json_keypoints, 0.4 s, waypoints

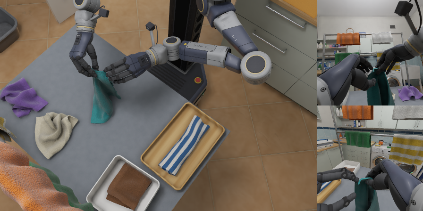R 539 37 262, 21 61 -76, 96 0 26, 0, tips 15 40 125, 21 52 126, 4 51 125, -12 47 122, -28 49 109. L 497 74 261, 68 -60 -42, -63 -19 -75, 28, tips 14 -25 124, 21 -68 125, 4 -68 125, -12 -69 122, -27 -71 109. Base. Camera 766 494 1099, -30 -23 -93, -61 79 0
{"right": {"points": [513.8, -36.7, 353.6, 529.3, 36.5, 259.3, 548.6, 36.6, 264.6], "thumb": [14.8, 40.5, 125.0], "index": [21.4, 52.4, 126.2], "middle": [4.0, 51.0, 125.5], "ring": [-12.4, 47.4, 121.9], "little": [-27.6, 49.1, 109.0]}, "left": {"points": [415.2, 146.1, 311.1, 481.5, 69.1, 243.0, 511.7, 78.1, 279.0], "thumb": [14.4, -25.1, 124.4], "index": [20.9, -67.9, 125.4], "middle": [3.8, -68.1, 125.4], "ring": [-12.4, -68.8, 121.8], "little": [-27.5, -70.8, 109.2]}, "base": [0.0, 0.0, 0.000]}

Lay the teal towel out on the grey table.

{"right": {"points": [513.9, -37.6, 354.4, 529.2, 35.7, 260.1, 548.8, 35.7, 265.4], "thumb": [18.7, 71.4, 110.6], "index": [19.3, 33.8, 118.1], "middle": [5.1, 42.5, 120.9], "little": [-27.1, 49.6, 108.7]}, "left": {"points": [419.3, 142.6, 312.5, 480.3, 64.0, 238.0, 521.2, 76.3, 286.7], "thumb": [15.4, -14.1, 124.4], "index": [20.9, -78.9, 125.4], "middle": [3.8, -79.1, 125.3], "ring": [-12.4, -79.8, 121.8], "little": [-27.5, -80.8, 109.2]}, "base": [0.5, -0.4, 0.000]}
